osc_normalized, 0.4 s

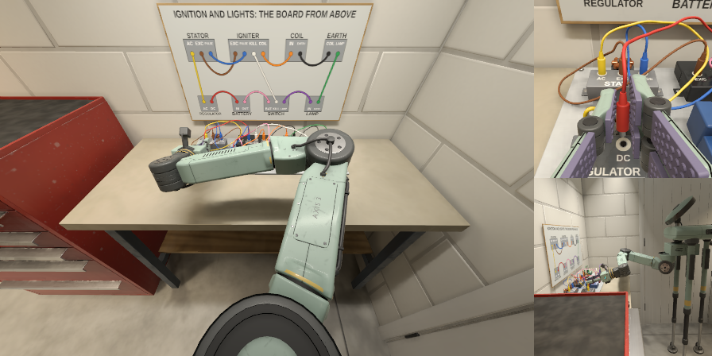R 788 228 90, 96 -1 -29, 0 -100 0, 11. Base. Head 0 43. Camera 239 0 440, 73 0 -68, 0 -100 0

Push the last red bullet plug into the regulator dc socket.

[-0.008, -0.003, -0.078, 0.001, 0.019, -0.001, 0.86, 0.000, 0.000, 0.000, 0.000, 0.000]
